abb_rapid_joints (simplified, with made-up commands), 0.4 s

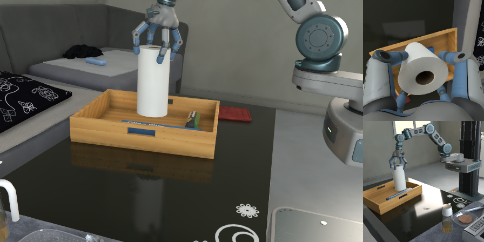R joints 12 3 34 74 -3 60 39, 721 -155 339, 20 -3 -98, 61 -77 15, 102, tips 0 -60 157, 59 0 157, 0 60 158, -61 0 157. Torso joints 370. Camera 331 920 525, 23 -91 -35, -96 -28 7
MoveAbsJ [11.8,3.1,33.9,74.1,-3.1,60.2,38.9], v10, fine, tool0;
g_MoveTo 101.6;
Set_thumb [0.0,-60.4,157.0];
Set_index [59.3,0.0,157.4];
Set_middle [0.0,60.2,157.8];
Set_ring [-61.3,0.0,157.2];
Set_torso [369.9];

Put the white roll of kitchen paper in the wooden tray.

MoveAbsJ [17.5,6.0,41.7,62.3,-4.1,64.2,37.5], v300, fine, tool0;
g_MoveTo 86.9;
Set_thumb [0.0,-55.4,156.8];
Set_index [51.3,-1.0,157.4];
Set_middle [1.0,52.2,156.8];
Set_ring [-52.3,-1.0,157.2];
